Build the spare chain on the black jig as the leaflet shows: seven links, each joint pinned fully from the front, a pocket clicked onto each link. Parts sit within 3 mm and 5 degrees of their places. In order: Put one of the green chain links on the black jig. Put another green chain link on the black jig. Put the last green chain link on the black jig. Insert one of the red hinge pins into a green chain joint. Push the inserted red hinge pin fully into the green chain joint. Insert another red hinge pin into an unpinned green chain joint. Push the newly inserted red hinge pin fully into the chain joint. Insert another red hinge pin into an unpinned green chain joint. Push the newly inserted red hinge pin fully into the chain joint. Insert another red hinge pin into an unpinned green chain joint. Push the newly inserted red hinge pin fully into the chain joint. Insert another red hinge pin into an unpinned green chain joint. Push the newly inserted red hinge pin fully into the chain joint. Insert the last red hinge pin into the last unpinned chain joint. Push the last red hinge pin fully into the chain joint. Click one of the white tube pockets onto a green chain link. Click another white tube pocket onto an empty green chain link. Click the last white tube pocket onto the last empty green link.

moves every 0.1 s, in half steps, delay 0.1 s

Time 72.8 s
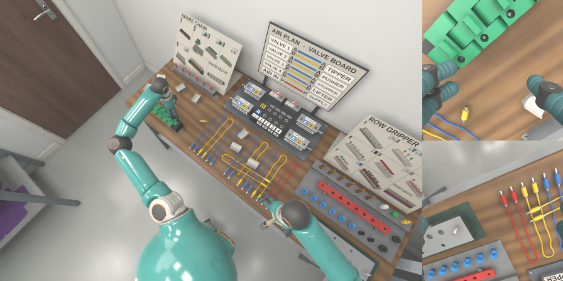C568 R544704251500600500449500586126t500425646i512574647m488574647e582672193 L436733387504599512475489596068t500543645i512458647m488458647e392695321

L513488534507432489500
L513488532507432487500
L515486532507432485500
L513486532508432483500
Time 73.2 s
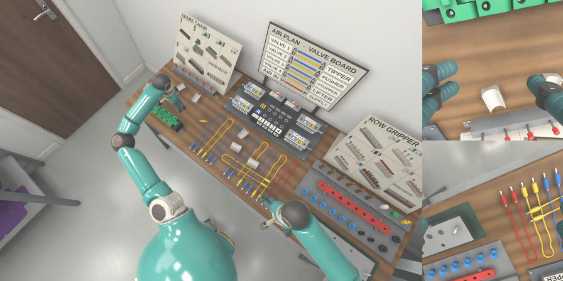C568 R544704251500600500449500586126t500425646i512574647m488574647e582672193 L439730394505598520429489570068t500543645i512458647m488458647e395693323

L513488532508434483500e509488504
L512490529506438483500
L509498523504452484500
L509508514503468488500
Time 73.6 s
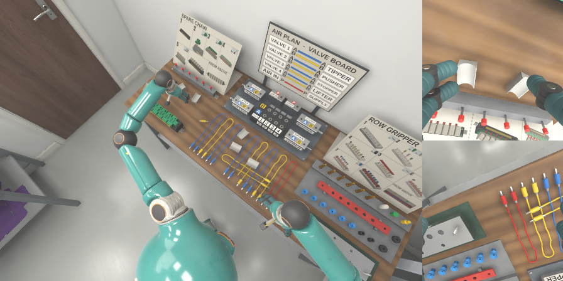C568 R544704251500600500449500586126t500425646i512574647m488574647e582672193 L442728401507596527405498532068t500543645i512458647m488458647e398691325

L503508507501482494500
hold
L500500500
hold
B500500499
